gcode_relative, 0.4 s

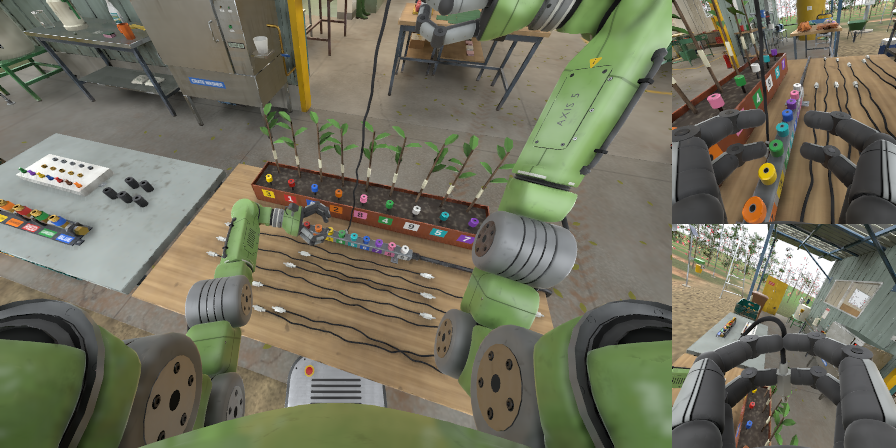R 549 -115 1464, 37 93 0, 84 -33 44, 0, tips 18 -7 130, 18 7 131, -18 11 128, -18 -12 127. L 517 21 934, 0 -97 -24, -99 4 -15, 34, tips 18 25 130, 18 -25 131, -18 -25 131, -18 25 131. Base. Head 0 55. Camera 106 0 1531, 57 0 -82, 0 -100 0

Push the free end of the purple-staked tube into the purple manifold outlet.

T1 G91 G1 X0.0 Y0.2 Z43.5 A0.0 B0.0 C0.0 S0.2
T2 G91 G1 X-4.2 Y-9.3 Z6.7 A-3.8 B2.5 C-0.9 S33.9
